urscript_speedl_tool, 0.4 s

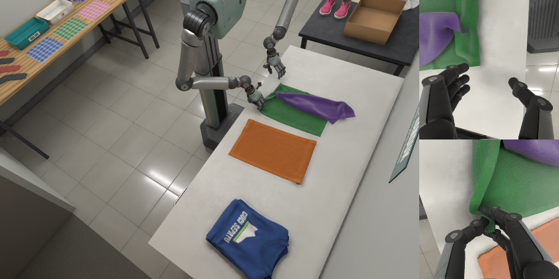R 134 1425 1125, 40 91 -9, 76 -39 -52, 1, tips 0 -9 143, 23 -6 144, 0 9 149, -23 -7 141. L 259 1386 1359, 20 96 -19, -65 28 71, 73, tips 0 46 145, 23 -45 147, 0 -45 147, -23 -44 147. Base. Camera 2266, -12 84 53, 99 14 0

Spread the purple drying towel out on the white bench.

speedl(in_tool([-0.001, -0.002, 0.000, 0.00, 0.11, 0.01]), a=5) # right
rq_move(255) # right
set_thumb([0.000, 0.000, 0.000]) # right
set_index([0.000, 0.000, 0.000]) # right
set_middle([0.000, 0.000, 0.000]) # right
set_ring([0.000, 0.000, 0.000]) # right
speedl(in_tool([-0.018, -0.077, -0.075, -0.11, 0.19, 0.64]), a=5) # left
rq_move(107) # left
set_thumb([0.000, 0.000, 0.000]) # left
set_index([0.000, 0.000, 0.000]) # left
set_middle([0.000, 0.000, 0.000]) # left
set_ring([0.000, 0.000, 0.000]) # left
set_base([0.000, 0.000, 0.000])
